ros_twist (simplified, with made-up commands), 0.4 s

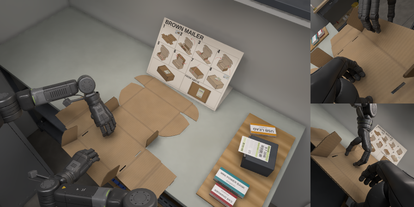R 347 85 894, 40 10 -91, 88 22 41, 48, tips 15 11 125, 21 74 125, 3 74 125, -12 75 122, -28 77 109. L 499 170 868, -5 4 -100, 20 98 3, 45, tips 15 -16 124, 21 -77 125, 4 -76 124, -13 -78 121, -28 -80 109. Base. Camera 184 -390 1832, 48 38 -79, 64 -77 1

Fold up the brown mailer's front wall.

right_twist: {linear: {x: 0.096, y: -0.012, z: 0.040}, angular: {x: -0.07, y: 0.40, z: -0.30}}
right_gripper: {position: 0.027}
right_thumb: {thumb_x: -0.001, thumb_y: 0.014, thumb_z: 0.000}
right_index: {index_x: 0.000, index_y: 0.000, index_z: 0.000}
right_middle: {middle_x: 0.000, middle_y: 0.000, middle_z: 0.000}
right_ring: {ring_x: 0.000, ring_y: 0.000, ring_z: 0.000}
right_little: {little_x: 0.000, little_y: 0.000, little_z: 0.000}
left_twist: {linear: {x: -0.001, y: 0.000, z: 0.000}, angular: {x: 0.00, y: 0.00, z: 0.00}}
left_gripper: {position: 0.051}
left_thumb: {thumb_x: 0.000, thumb_y: 0.000, thumb_z: 0.000}
left_index: {index_x: 0.000, index_y: 0.000, index_z: 0.000}
left_middle: {middle_x: -0.001, middle_y: -0.005, middle_z: 0.001}
left_ring: {ring_x: 0.000, ring_y: 0.000, ring_z: 0.000}
left_little: {little_x: 0.000, little_y: 0.000, little_z: 0.000}
cmd_vel: {linear: {x: 0.000, y: 0.000}, angular: {z: 0.000}}
